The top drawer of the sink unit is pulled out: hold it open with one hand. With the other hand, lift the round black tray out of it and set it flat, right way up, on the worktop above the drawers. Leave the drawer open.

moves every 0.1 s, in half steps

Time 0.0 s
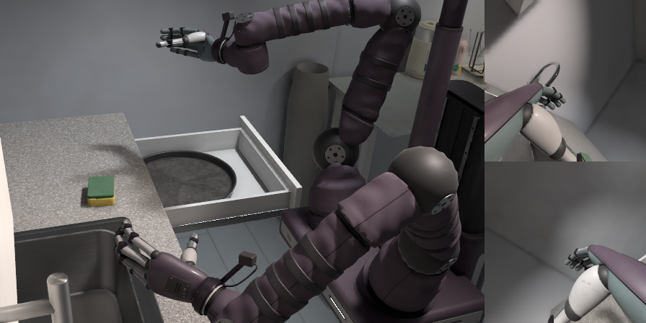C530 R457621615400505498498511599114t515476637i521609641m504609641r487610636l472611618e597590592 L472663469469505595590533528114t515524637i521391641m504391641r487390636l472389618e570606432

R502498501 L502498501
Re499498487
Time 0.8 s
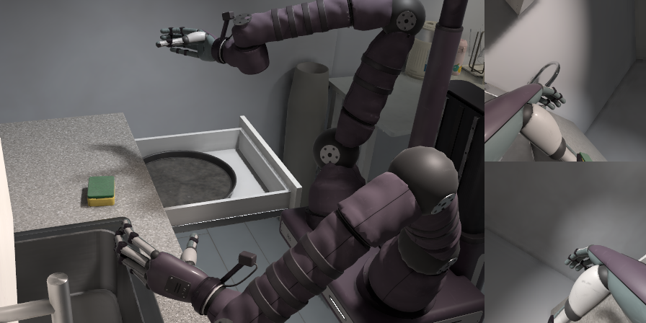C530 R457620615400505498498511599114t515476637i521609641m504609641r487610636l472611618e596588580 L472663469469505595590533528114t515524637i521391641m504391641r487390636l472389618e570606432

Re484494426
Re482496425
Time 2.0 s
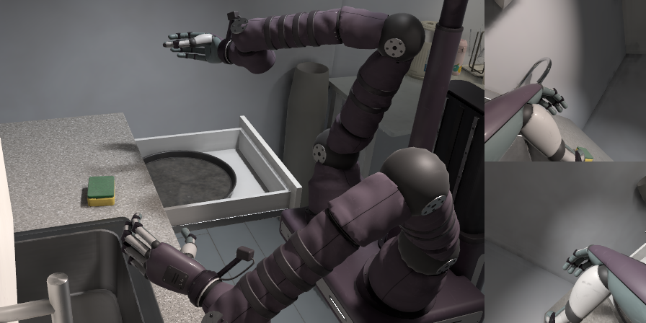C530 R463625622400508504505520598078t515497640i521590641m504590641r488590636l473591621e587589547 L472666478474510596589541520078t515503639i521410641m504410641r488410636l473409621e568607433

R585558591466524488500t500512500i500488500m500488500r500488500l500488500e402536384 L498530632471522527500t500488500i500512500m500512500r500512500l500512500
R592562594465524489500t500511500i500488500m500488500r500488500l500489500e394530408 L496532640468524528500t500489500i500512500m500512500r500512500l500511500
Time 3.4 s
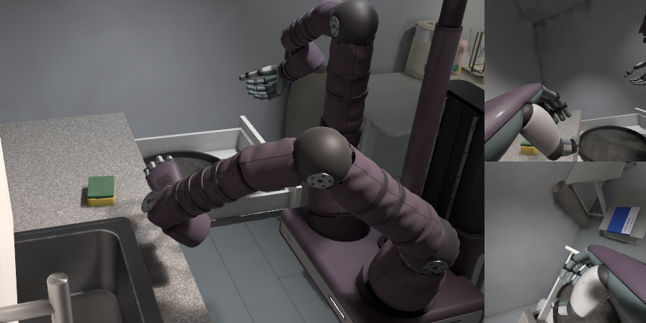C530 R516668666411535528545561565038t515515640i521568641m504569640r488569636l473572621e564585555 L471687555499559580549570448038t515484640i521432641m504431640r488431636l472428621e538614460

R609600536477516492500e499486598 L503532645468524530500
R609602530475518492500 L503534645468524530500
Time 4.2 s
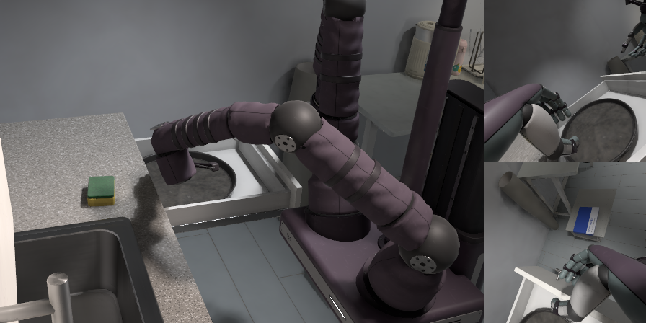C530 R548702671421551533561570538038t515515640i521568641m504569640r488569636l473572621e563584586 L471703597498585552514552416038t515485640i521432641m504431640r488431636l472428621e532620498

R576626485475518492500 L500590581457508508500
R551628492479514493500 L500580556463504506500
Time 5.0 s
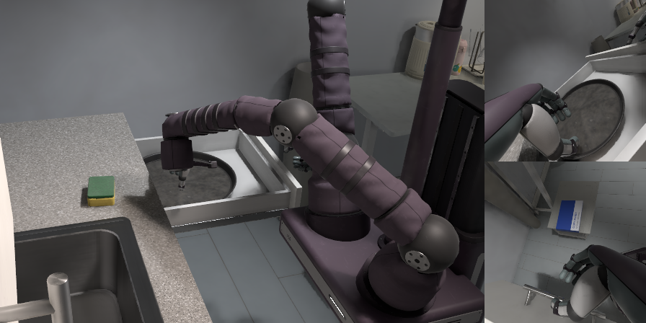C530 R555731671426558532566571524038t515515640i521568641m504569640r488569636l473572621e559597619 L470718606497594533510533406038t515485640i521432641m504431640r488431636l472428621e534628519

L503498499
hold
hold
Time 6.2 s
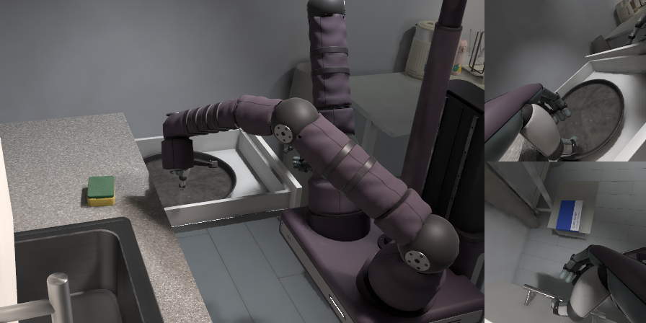C530 R555731671426558532566571524037t515516640i521568641m504568640r488569636l473571621e559597620 L471718606497595532510532406036t515484640i521433641m504432640r488431636l473429621e534628519

R468518508t500506500i500494500m500495500r500495500l500495500 L498526499485500500500r500505500l500505500
R456524511r500495500l500495500 L497538501477500497500t500495500m500505500r500505500l500505500
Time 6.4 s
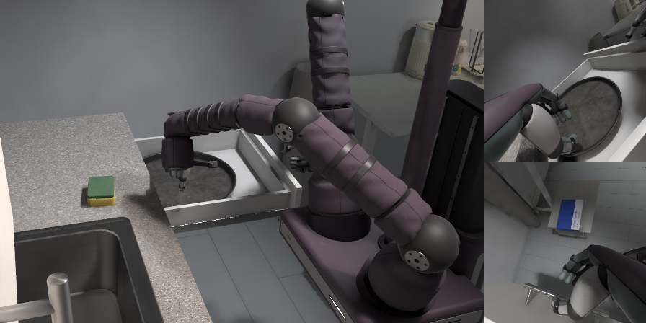C530 R552732672426558532566571524031t515519640i521564641m504565640r488566636l473568621e558597620 L471720606497596528510528405029t515480640i521437641m504436640r488435636l473433621e535628521

R452528514t500505500i500494500m500495500r500495500l500495500 L496548500473500497500i500502499m500501500
R455526513t500504500i500494500m500495500r500495500l500495500 L497556501470500498500t501490498i500506498m500502499
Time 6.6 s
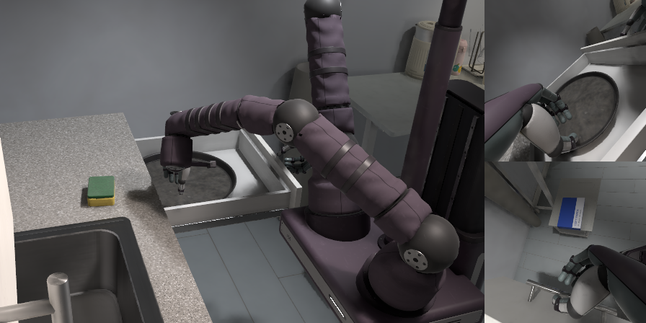C530 R548735673426559532566571524025t515522640i521561641m504562640r488563636l473565621e557599622 L470724605499598521510521403025t515478640i521439640m504437640r488437636l473434621e536631525

R462524512t500504500i500494500m500495500r500495500l500495500e493518525 L497562501472498499500t500497500i500502500m500501500
R475516509t500504500i500494499m500495500r500495500l500495500 L497564501478498499500t500502501i500498501
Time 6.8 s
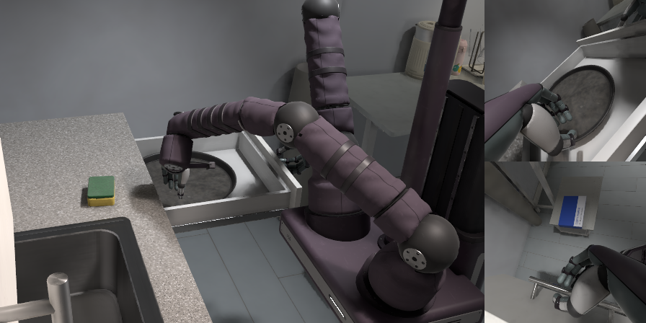C530 R545737674426559532566571524018t516524640i521557641m504559640r488559636l473562621e556600624 L470729605499599514510514401020t515474639i521441640m504438640r488437636l473435621e537634529

Rt500505500i500494499m500495500r500495500l500495500 L500562500485498500500t500505501e504548541
Rt499505500i500494500m500495500r500495500l500494500 L501556498
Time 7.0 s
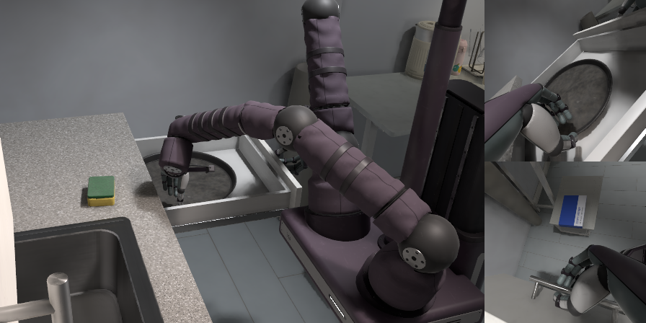C530 R544737674426559532566571524013t516527640i521554641m504556641r488556636l473558621e556601625 L470734605499600510511510401024t515478640i521438641m504438640r488437636l473435621e537638532

Rt499505500i500501500m500500499r500495500l500494500 L503550499
Rt500505500i500501500m500501500r500495500l500494500 L501542498
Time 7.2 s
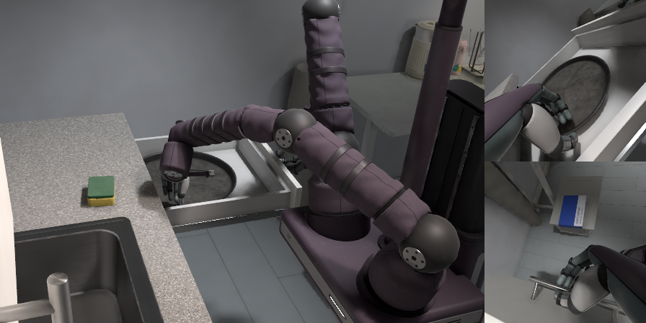C530 R544737674426559532566571524010t515530640i521554641m504557640r487553636l473555621e556601625 L470738605499600509511509401025t515478640i521438641m504438640r488437636l473435621e537640534

Rt500505500m500501500r500495500l500497500 L501538498t500494500i500505500m500505500r500505500l500505500
Rt500505500r500500499l500500499 L501526498
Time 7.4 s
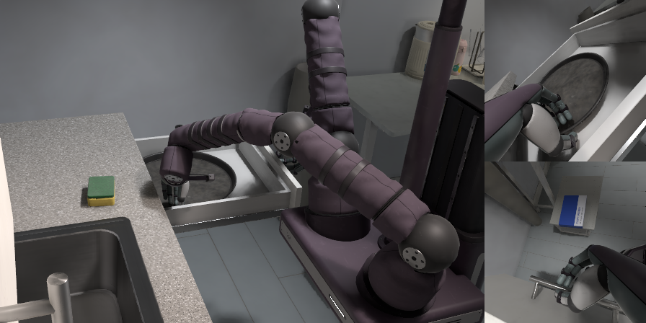C530 R544737674426559532566571524008t515533640i521555641m504557641r487552637l472554622e556601626 L470741605499600509511509401019t515475640i521441641m504441640r487440636l472438621e536642534

R501498498t500506498i499496498m500498499r500498499l500498499 Lt500495500i500505500m500505500r500505500l500506500
Rt502517493i499489495m500495497r501496498l500497499 L501508498t500495500i500505500m500505500r500505500l500506500
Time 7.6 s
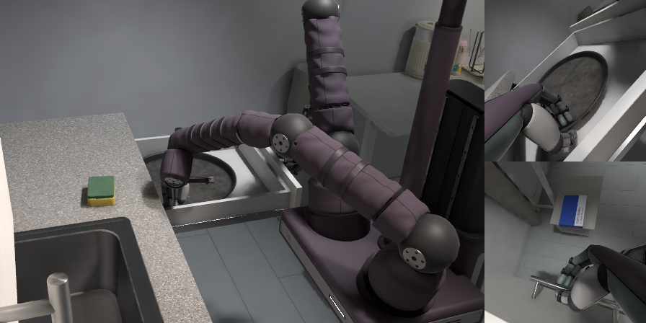C530 R544737674426558532566571524007t515534640i521554641m504557640r487552636l472555621e556601626 L470743605499600509511509401013t515472640i521444641m504444640r487443636l472441621e536643534

Rt503528487i498483492m500491496r501495498 Li500505500m500505500r500505500l500506500
Rt504531486i498481492m500491496r501494497l500496499 L501502498t500496500i500506500m500505500r500505500l500506500
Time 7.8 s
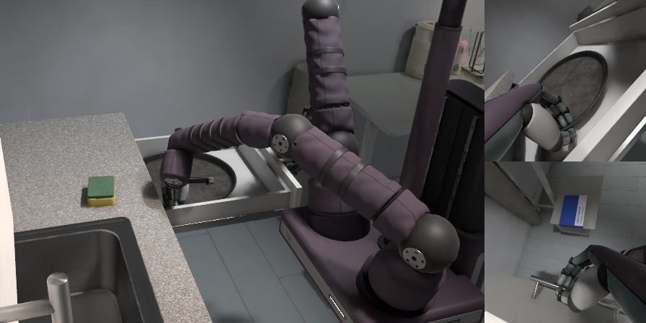C530 R544737674425558532566571525003t516536638i520553640m504556640r487552636l472554621e556601626 L470743605499600509511509401007t515469640i521447641m504447641r487446636l472445621e536644534

Rt503530487 Lt500495500i500506500m499500500r500505500l500506500
Rm501491496 Lt500495500i500506500m500499500r500499500l500505500
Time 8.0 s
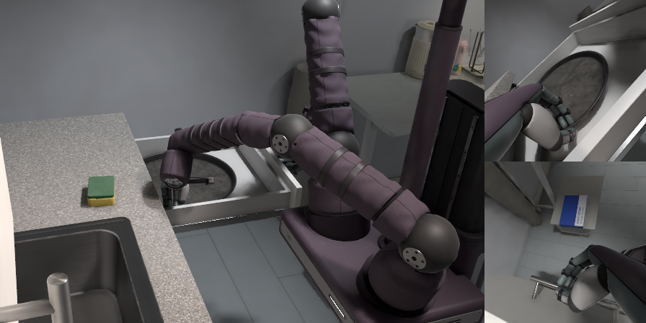C530 R544737674425558533566571525003t516536638i520553640m503556640r487551636l472554621e556601626 L470743605499600509511509401004t515468640i521451641m504447641r487448637l472449621e536644534

Rl501496498 Lt500494498i500503498m500502499r500502499
Lt502481493i499509495m501507498r501504498
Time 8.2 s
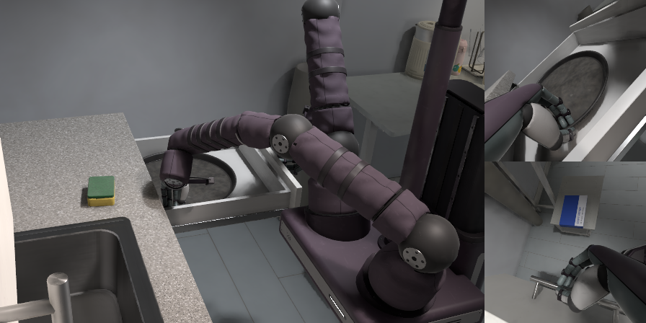C530 R544737674425558533566571525003t516536639i520552640m504555640r487551636l472554621e556601626 L470743605499600509511509401002t515467640i521451641m504448640r487448636l472451621e536644534

Lt502476490i498512493m500508497r501504498l500501500
Lt503474489i498512493m500508496
Lt503471487i498513493m500509496
Lt504468485i498515492m501510495
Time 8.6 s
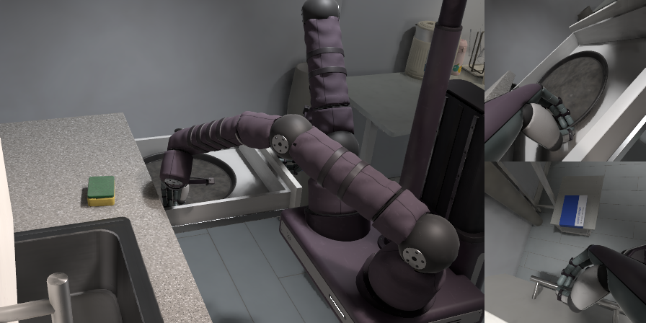C530 R544737674425558533566571525003t516536639i520552640m504555640r487551636l472554621e556601626 L470743605499600509510509401000t515466639i521453639m504448640r488448636l472452621e536644534

hold
R500500496
Li499514493
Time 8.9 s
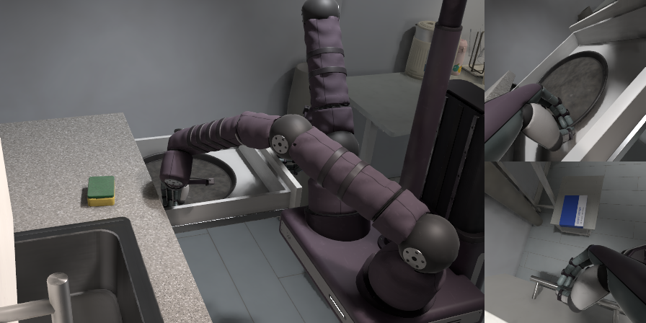C530 R544737674425558533566571525003t516536639i520552640m504555640r487551636l472554621e556601626 L470743605499600509510509401000t515465639i520453639m504448640r488448636l472452621e536644534

L503500499498500499500
Rt501529487i499483492r501494497
hold
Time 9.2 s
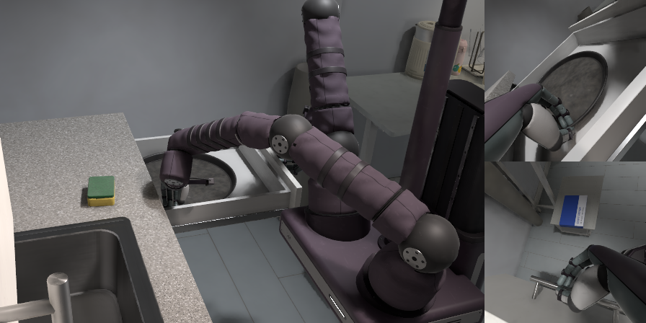C530 R544737674425558533566571525003t516536639i521552640m504556640r487551636l472554621e556601626 L470743605499600509510509401000t515465639i519453639m504448640r488448636l472452621e535644534

hold
L511486496503498499500
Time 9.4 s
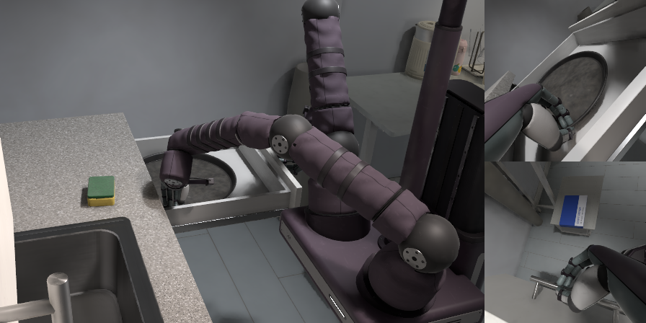C530 R544737674425558533566571525003t516536639i521552640m504556640r487551636l472554621e556601626 L470743605499600509510509401000t515465639i519453639m504448640r488448636l472452621e535644534

L522470494504496500500
L534456493509494499500
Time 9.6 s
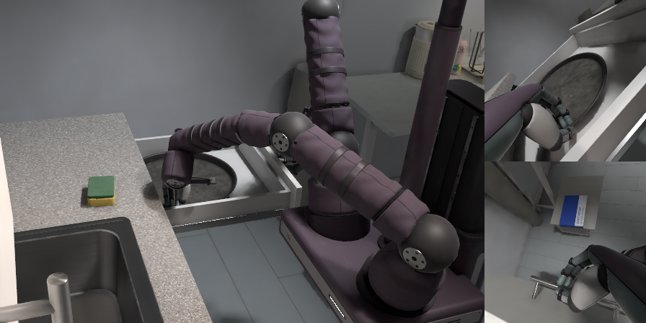C530 R544737674425558533566571525003t516536639i521552640m504556640r487551636l472554621e556601626 L471741605499599511511511401000t515465639i519452639m504448640r488448636l472452621e536642533

L544450495511492500500
L554450495511490500500
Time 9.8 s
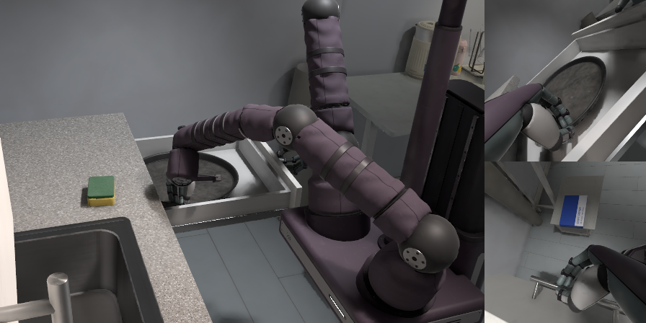C530 R544737674425558533566571525003t516536639i521552640m504555640r487551636l472554621e556601626 L475737605498599514513514402000t515464639i519452640m504449640r488449635l472452621e537636531

L564452499512488503500
L572456500512486503500t504471487m500510495e526426465
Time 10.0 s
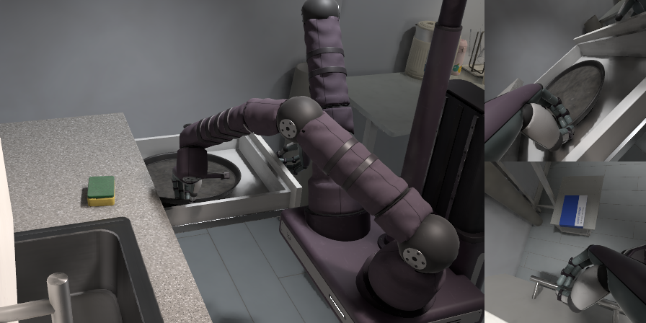C530 R544737674425558533566571525003t516536639i521552640m504556640r487551636l472554621e556601626 L479734605497598518516518403000t515463638i519452640m504449640r488449635l472452621e538630528

L575460502513484501500e520434459
Rt500528488r502493497l502497499 L576460505514484502500e507444444
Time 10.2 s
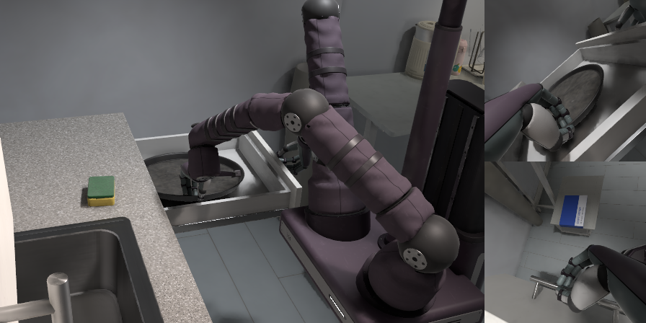C530 R544737674425558533566571525003t516536639i521552640m504555640r487551636l472554621e556601626 L485731606496598521520521404000t515463638i519452640m504450640r488449635l472452621e540625524

L575460508518486503500e487458425
L569460512522488505500e465478409
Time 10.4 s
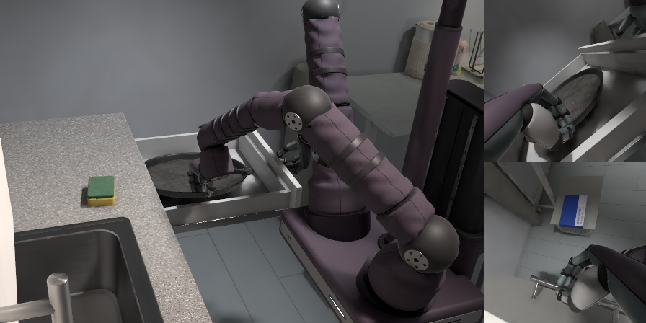C530 R544737674425558533566571525003t516536639i521552640m504555640r488551637l474554621e556601626 L490728607493596525523526406000t516463638i519451640m504450640r488450635l472452621e539621519

L560462513522490505500i499517492r500503499e447504395
L554462512522492505500e439522393
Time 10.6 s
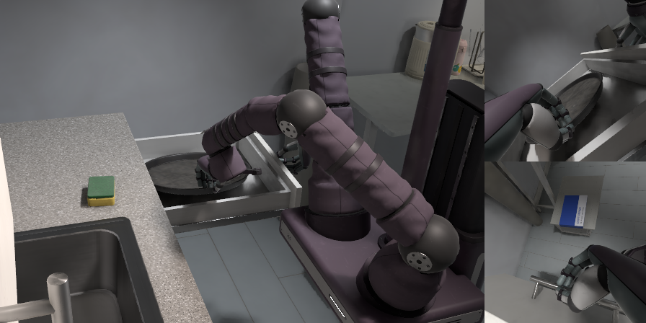C530 R544737674425558533566571525003t516536639i521552640m504555640r488551637l474554621e556601626 L495725609491595531525532409000t516462638i518451640m504450640r488450635l472452621e536620511

L544460510522494505500t503473488i500518491e451524411
L534458508524494506500e482504451
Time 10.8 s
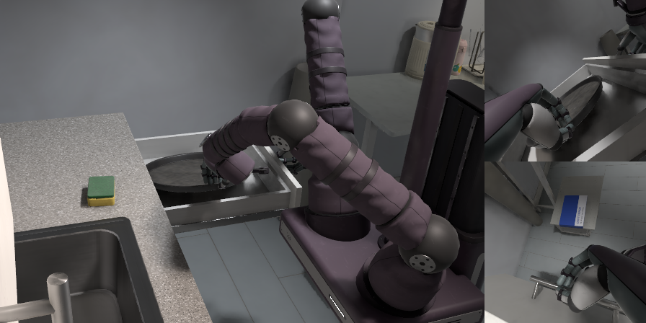C530 R544737674426558533566571525003t516536639i521552640m504556640r488551637l474554621e556601626 L498723610489593536527537411000t516462638i520451640m504451639r488450635l472452621e531622503

L525452508527494507500e515478491
Rl499497499 L518444510533494510500e534462517
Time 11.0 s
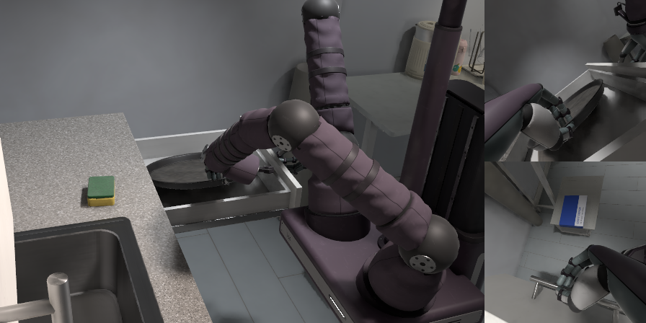C530 R544737674425558533566571525003t516536639i521552640m504555640r488551637l474554621e556601626 L500719611487590542527544414000t517462638i521450641m504451639r488451635l472452621e532621501

L511436509536496511500t500474488e538460523
L506430507538496512500e536464522
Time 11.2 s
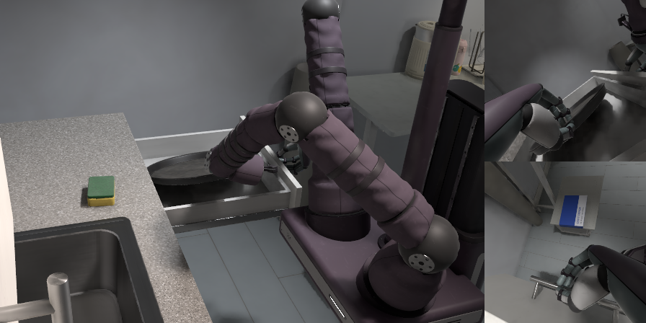C530 R544737674425558533566571525003t516536639i521552640m504555640r488551637l472554621e556601626 L501714612484585550526552419000t517462638i521450641m504451640r488450635l472452621e535617503

L503426503538498512500e536468522
L502420501538498512500e540468524
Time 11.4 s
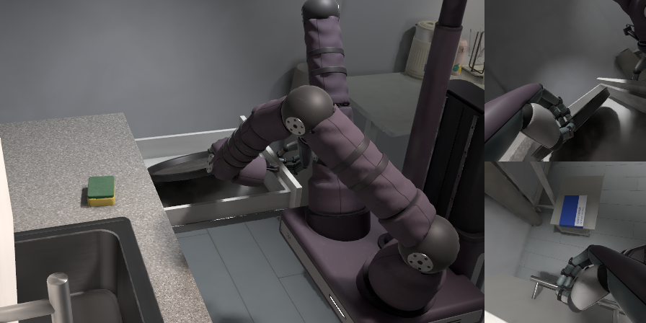C530 R544737674425558533566571525003t516536639i521552640m504555640r488551637l472554621e556601626 L501708613481579558525561425000t518461638i522449642m504450640r488449636l472452621e538615504

L502408501538498512500e544464523
L502394501540498513500t499476490i497521489m501510494r501505498e540464508
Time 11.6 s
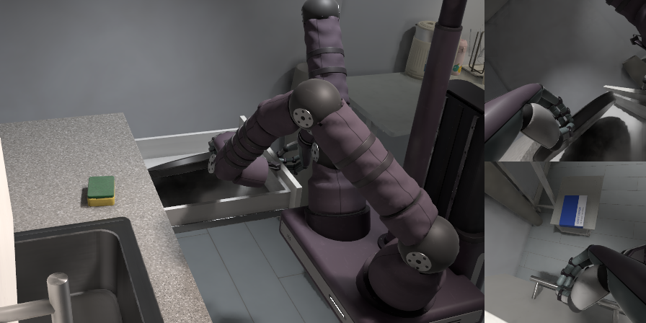C530 R544737674426558533566571525003t516536639i521552640m504555640r488551637l472554621e556601626 L501702613479573565524568431000t518461637i522447642m504448641r487447637l472452621e541612506

L503380499536500513500
Ri498484493r501493496l501496499 L502374496534500512500t498477490i497523488m501512492r501509495
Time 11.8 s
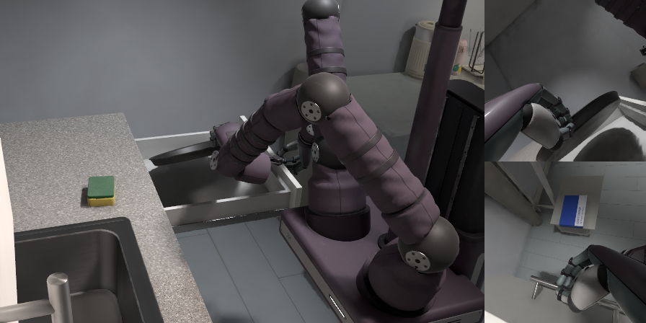C530 R544737674425558533566571525003t516536639i521552640m504555640r488551637l472554621e556601626 L501692614477566571522575437000t518461637i520447642m504448642r487446638l472452621e544609506

L501378494528500510500i498524487r501510495
L502390494525500508500
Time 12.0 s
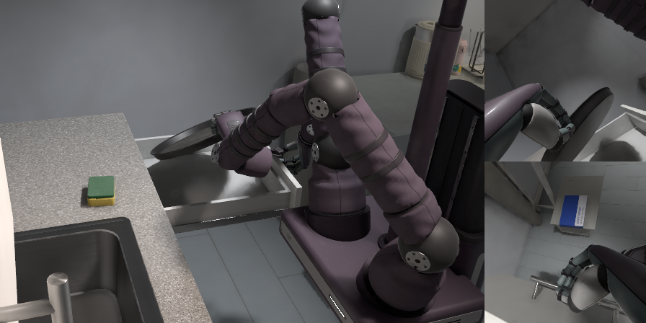C530 R544737674425558533566571525003t515536639i520552640m504555640r487551636l473554621e556601626 L501683614475561575520579442000t518463638i519447642m504449641r487450635l472452621e547605503

L502408494521500507500t498476490i503525486m501512492r501504499
L502426496517500505500i498520489
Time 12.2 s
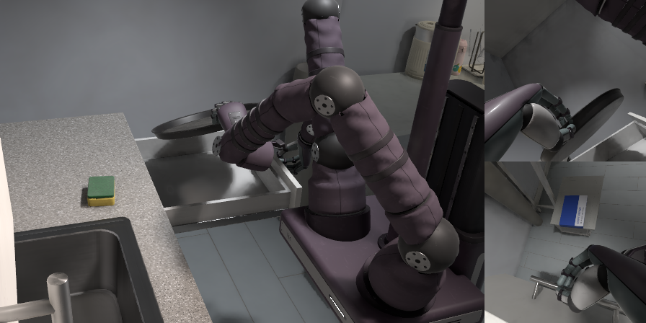C530 R544737674425558533566571525003t515536639i520552640m504555640r487551636l473554621e556601626 L501675614474558578519582446000t518463638i520449641m504448641r487448636l472452621e549603501

L502450496514500504500i498520489r501505498
hold
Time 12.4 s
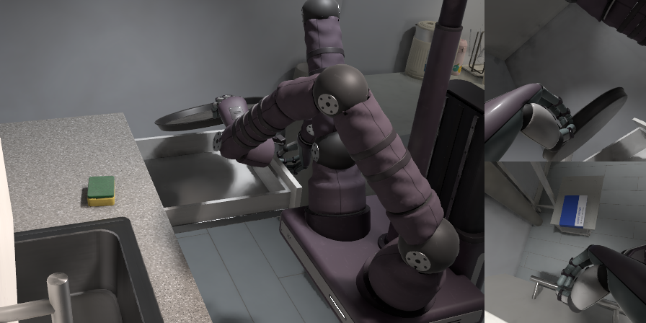C530 R544737674425558533566571525003t515536639i520552640m504555640r487551636l473554621e556601626 L501672614474556579518583448000t517464638i521449641m504448641r487448637l472452621e550602499

L500486496507500503500t496474490r501507496
hold
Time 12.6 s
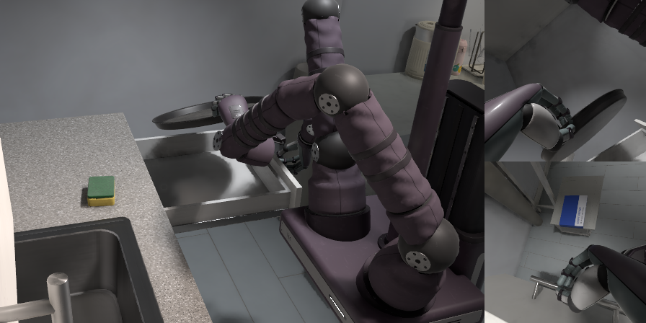C530 R544737674425558533566571525003t515536639i520552640m504555640r487551636l473554621e556601626 L501671614473555579518584448000t517464638i521449642m504448641r487448636l472452621e551601499

hold
L499494497
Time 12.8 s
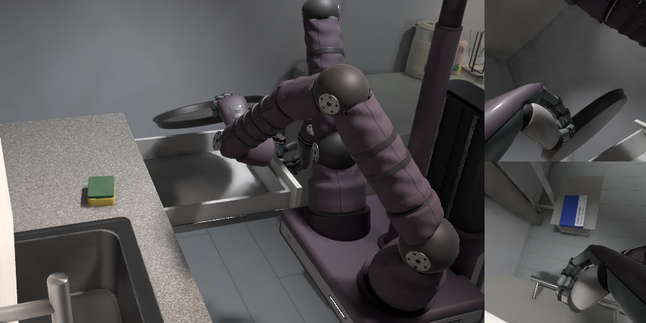C530 R544737674425558533566571525003t515536639i520552640m504555640r487551636l473554621e556601626 L501671614474555579518584448000t517464638i521449642m504448641r487448636l472452621e551601499

L485488496
L467480495
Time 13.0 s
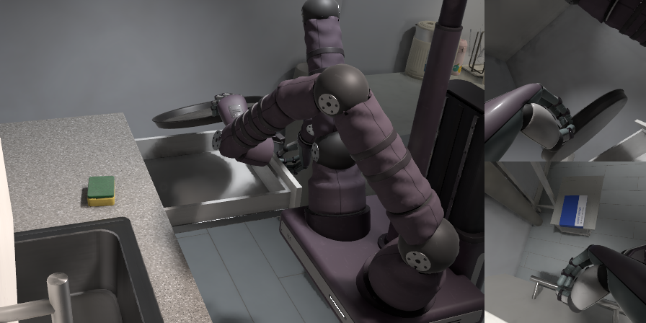C530 R544737674425558533566571525003t515536639i520552640m504555640r487551636l473554621e556601626 L500670614473555579518584448000t517464638i521449642m504448641r487448636l472452621e551601499

Rt499527488r501492496 L441472490504498502500t496475490m500513491r501506497
L419468487504494502500
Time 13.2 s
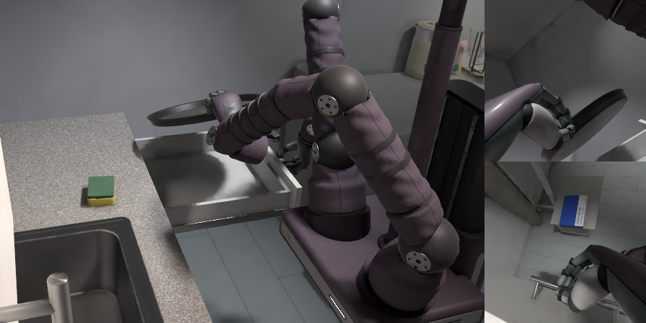C530 R544737674425558533566571525003t515536639i520552640m504555640r487551636l473554621e556601626 L496668613473555579518584448000t517464638i521449642m504448641r487448636l472452621e550602498

L394470483504488502500
L375478481506480502500
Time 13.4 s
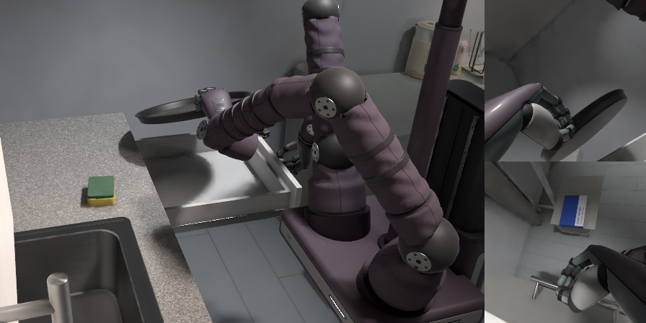C530 R544737674425558533566571525003t515536639i520552640m504555640r487551636l473554621e556601626 L487666612471555578519583448000t516464638i521449642m503448641r487448636l472452621e549602498

L362486477506474502500
L355492477506468502500
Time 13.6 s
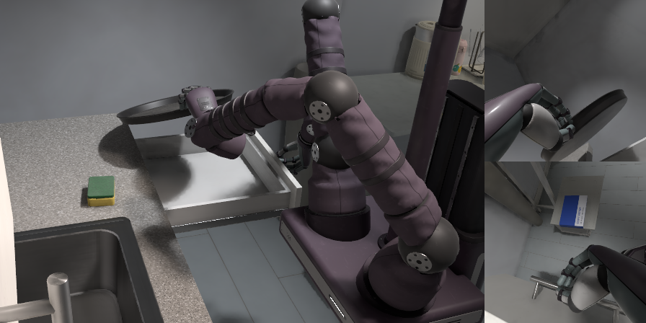C530 R544737674425558533566571525003t515536639i520552640m504555640r487551636l473554621e556601626 L476666610466555576523583450000t516464638i521449642m503448641r487448636l472452621e546604498

L353496478506466502500
L353498478506466502500
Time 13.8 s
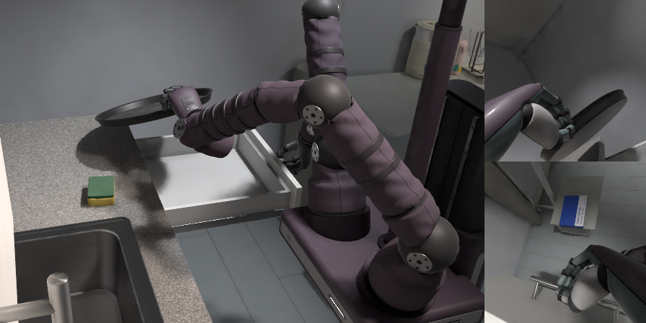C530 R544737674426558533566571525003t515536639i520552640m504555640r487551636l473554621e556601626 L464666609459555573527584452000t516464638i521449642m503448641r487448636l472452621e544607499

L353500478506466502500t496476491m501514491
L353500478503466503500
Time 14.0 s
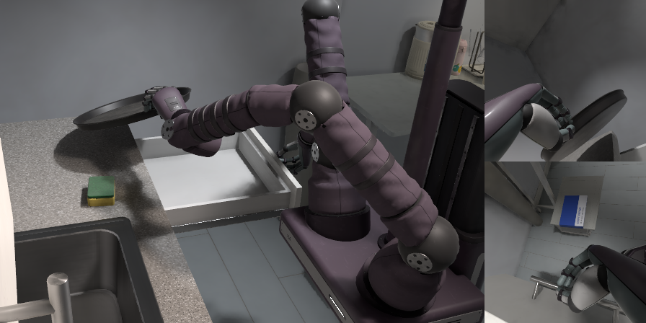C530 R544737674426558533566571525003t515536639i520552640m504555640r487551636l473554621e556601626 L452666607453555569532583455000t516464638i521449642m503448641r487448636l472452621e540611501

L352500480503466503500
Rr502493496l500495498 L354502481503466503500
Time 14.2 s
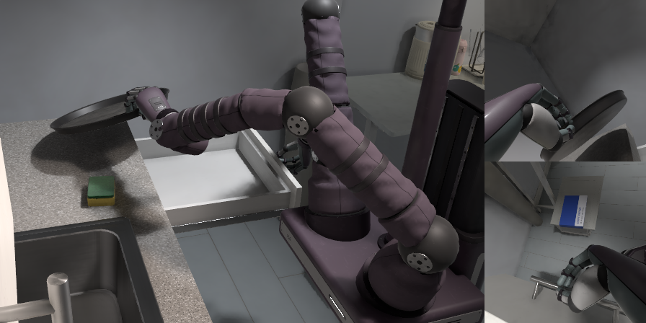C530 R544737674426558533566571525003t515536639i520552640m504555640r487551636l473554621e556601626 L440667605447556564536583457000t516464638i521449642m502448641r487448636l472452621e537615503

L362508482505468504500
L373514482505472504500
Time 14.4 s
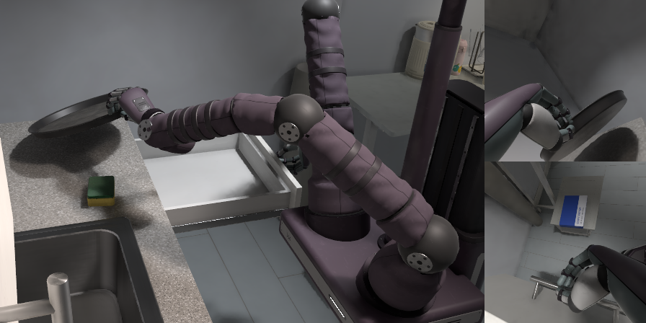C530 R544737674426558533566571525003t515536639i520552640m504555640r487551636l472554621e556601626 L429668603442556559539583461000t516464638i521449642m502448641r487448636l472452621e534620506

L393522486504480506500t496476491m502514490
L412530488504486506500
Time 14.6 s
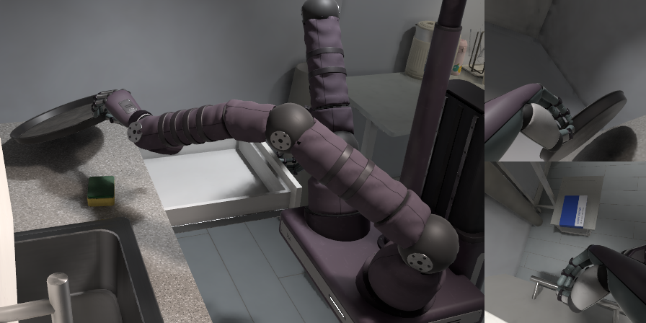C530 R544737674426558533566571525003t515536639i520552640m504555640r487551636l472554621e556601626 L420670602439556556541583463000t516464638i521449642m502448641r487448636l472452621e530626508

L432540490503492503500
L449546491
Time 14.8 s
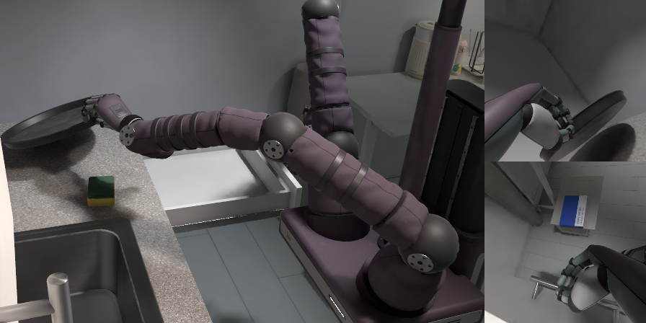C530 R544737674426558533566571525003t515536639i520552640m504555640r487551636l472554621e556601626 L414673601438556555542583464000t516464638i521449642m502448641r487448636l472452621e528632509

L471546492500498500500
Rt498527489i499485493r501492495 L491544492498500499500i498521488
